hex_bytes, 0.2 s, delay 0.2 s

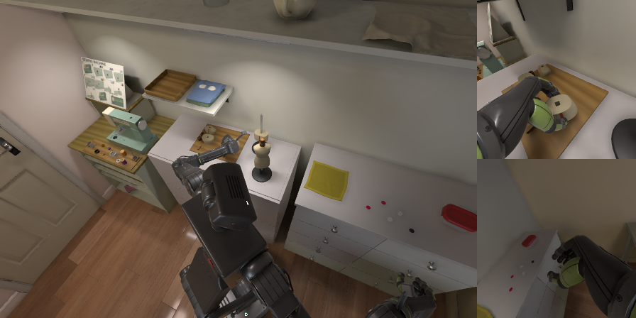R 472 809 116, 33 58 74, 91 1 -41, 27, tips 15 26 124, 21 68 126, 4 68 125, -12 68 121, -28 71 110. L -112 1081 950, 24 89 39, 66 14 -74, 45, tips 15 -15 124, 24 -74 125, 6 -75 125, -10 -40 60, -21 -40 54. Base. Camera 1147, -6 80 60, 100 7 0

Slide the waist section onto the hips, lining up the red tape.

800800800800800800B7D8008008008008008008008008008008008008008008009A07DE66D779832950AE6800800800800800800800800800800800800800800800800800800
